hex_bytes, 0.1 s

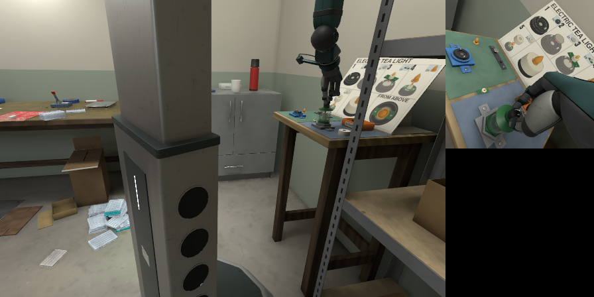R 397 131 854, 0 100 0, 81 0 59, 5, tips 11 32 124, 18 61 125, 7 44 77. Base. Camera 1034, 1 36 93, 100 -2 0

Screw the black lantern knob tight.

800800800800800800FFF7FC7C58127F3838812800800800800800800
